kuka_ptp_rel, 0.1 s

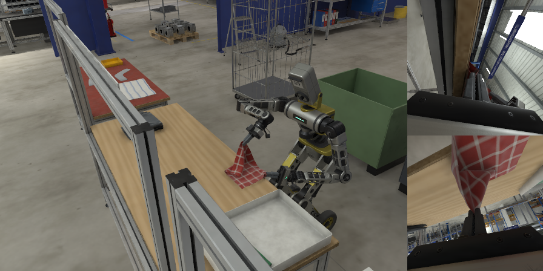R joints 99 19 -83 106 -134 94 -87, 536 -27 950, 81 -4 -59, 14 98 12, 3. L joints -6 21 -15 114 -139 -6 -118, 495 154 812, 90 -33 30, -31 2 95, 3. Torso joints 236. Base. Camera 1518 1266 1977, -42 -75 -51, -86 51 -6

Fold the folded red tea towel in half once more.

R: PTP_REL {A1 -0.07, A2 0.16, A3 0.42, A4 -0.29, A5 0.15, A6 0.40, A7 1.08}
R: GRIP(0.3)
L: PTP_REL {A1 0.01, A2 -4.58, A3 3.40, A4 2.75, A5 -1.34, A6 8.59, A7 -0.19}
L: GRIP(5.5)
